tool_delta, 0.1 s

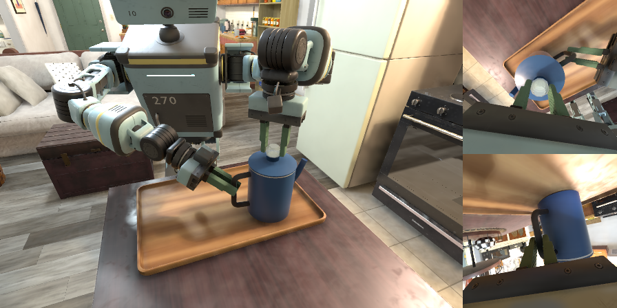R 4 360 441, 85 40 -33, 36 0 93, 13. L 95 272 471, 1 100 0, -89 1 46, 34. Base. Camera 1358, 0 52 85, 100 0 0

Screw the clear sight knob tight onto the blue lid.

R500500501500501499487 L499499503499500502497 B500500500
